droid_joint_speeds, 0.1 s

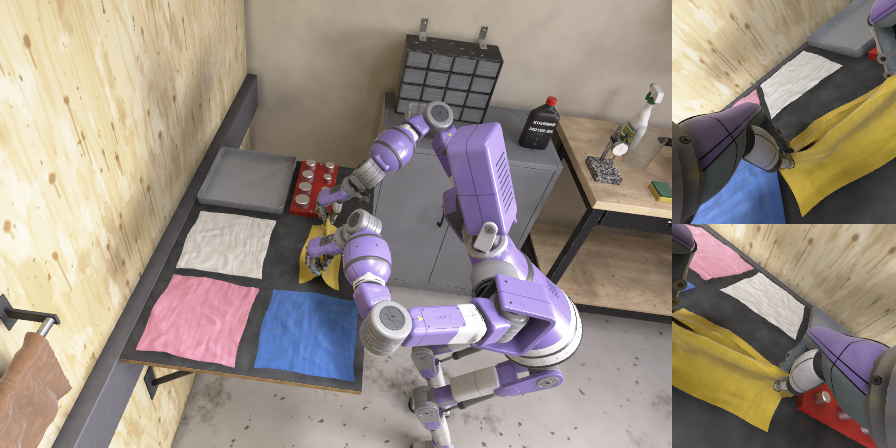R joints -7 132 45 119 79 -56 73, 536 -190 966, 0 0 -100, 100 -4 0, 0, tips 15 37 126, 23 51 126, 4 53 126, -13 47 121. L joints 133 26 -86 108 64 -89 80, 541 2 966, 0 0 -100, -100 4 0, 0, tips 15 -35 126, 22 -50 125, 3 -51 127, -12 -47 122. Torso joints 313. Base. Camera 508 897 1980, 0 -73 -69, -99 -9 9

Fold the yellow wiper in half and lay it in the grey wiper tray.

[0.07, -0.01, 0.03, -0.03, 0.13, -0.02, -0.14, 0.99, 0.000, 0.000, 0.000, 0.000, 0.000, 0.000, 0.000, 0.000, 0.000, 0.000, 0.000, 0.000, 0.05, -0.01, 0.06, -0.03, 0.07, -0.05, -0.04, 1.00, 0.000, 0.000, 0.000, 0.000, 0.000, 0.000, 0.000, 0.000, 0.000, 0.000, 0.000, 0.000, 0.000, 0.000, 0.000, 0.00]
